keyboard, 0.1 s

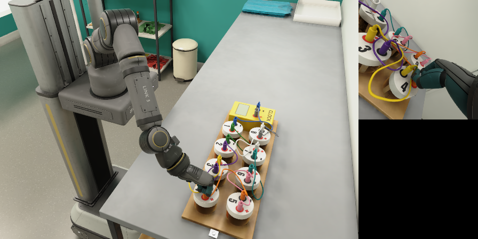R 62 649 467, 14 99 -6, 91 -15 -38, 0, tips 29 55 85, 18 36 52, 5 35 53. Base. Camera 730, -1 63 78, 100 1 0

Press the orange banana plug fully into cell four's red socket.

> r15
